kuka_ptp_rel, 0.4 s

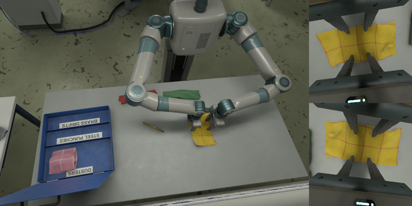R joints 85 24 -103 106 81 -72 -4, 547 -42 894, 1 9 -100, 100 -5 0, 53. L joints 75 27 -89 106 77 -84 -14, 553 63 895, 0 -9 -100, -100 5 0, 53. Torso joints 758. Base. Camera 939 -376 2045, -45 8 -89, 12 99 4

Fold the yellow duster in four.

R: PTP_REL {A1 0.17, A2 0.06, A3 0.09, A4 0.05, A5 0.17, A6 -0.15, A7 -0.08}
R: GRIP(47.7)
L: PTP_REL {A1 0.17, A2 -0.05, A3 0.07, A4 0.00, A5 0.18, A6 -0.19, A7 0.02}
L: GRIP(47.6)
